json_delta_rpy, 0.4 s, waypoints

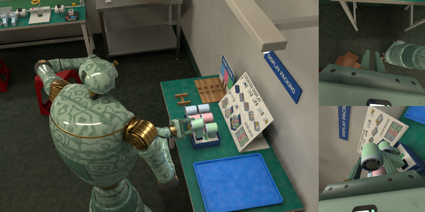R 462 -263 193, 85 -51 -10, -36 -44 -83, 57. L 454 316 213, 22 -37 -90, -87 -50 0, 14. Base. Camera -567 -765 1489, 57 41 -71, 56 -83 -2

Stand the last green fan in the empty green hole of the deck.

{"right": {"position": {"x": 5.3, "y": 1.9, "z": -12.1}, "rotation": {"roll": 0.1, "pitch": 0.1, "yaw": 0.1}, "grip": 0.42}, "left": {"position": {"x": -0.1, "y": 0.0, "z": 0.1}}, "base": {"forward": 0.2, "left": 0.3, "turn_left": -0.1}}
